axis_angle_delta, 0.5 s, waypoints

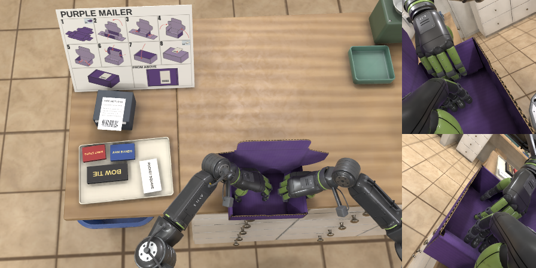R 461 -57 930, -2 -1 -100, 4 100 -2, 39, tips 15 19 124, 21 73 125, 4 74 125, -12 71 122, -28 72 109. L 470 78 919, -23 -5 -97, -5 100 -4, 62, tips 15 -8 124, 21 -85 126, 4 -86 125, -13 -86 121, -28 -88 109. Base. Camera 157 265 2286, 37 -3 -93, -7 -100 0

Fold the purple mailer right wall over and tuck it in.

right position: 0.0 -0.7 -0.2; rotation: -0.75 0.34 0.57 0.3; gripper: 1.7; thumb: 0.1 1.6 -0.3; index: 0.0 -0.7 -0.1; middle: 0.0 -0.7 -0.1; ring: 0.0 -0.3 -0.1; little: 0.0 -0.3 0.0
left position: -0.2 0.1 -1.4; rotation: 0.18 0.90 -0.40 0.7; gripper: 5.9; thumb: -0.5 -0.4 0.0; index: 0.0 0.0 0.0; middle: 0.0 -0.1 0.1; ring: 0.0 0.0 0.0
base: 0.0 0.0 0.0
